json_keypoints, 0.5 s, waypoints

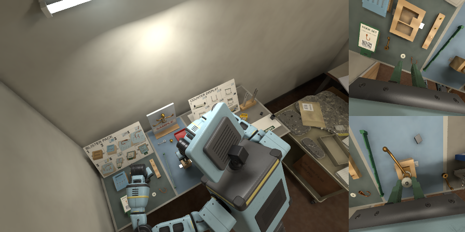R 424 64 126, 0 0 -100, -30 -95 0, 25. L 484 359 191, 1 1 -100, -14 -99 -1, 24. Base. Camera 33 381 1394, 46 -34 -82, -70 -70 -11
{"right": {"points": [424.0, 64.8, 246.2, 430.9, 86.0, 126.2, 417.3, 43.0, 126.3]}, "left": {"points": [483.3, 357.3, 311.5, 480.9, 337.0, 191.2, 487.0, 380.5, 191.8]}, "base": [0.0, 0.0, 0.000]}

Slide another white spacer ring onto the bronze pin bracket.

{"right": {"points": [423.9, 64.8, 216.7, 432.6, 91.9, 96.6, 415.2, 36.5, 96.9]}, "base": [0.0, -0.1, 0.000]}
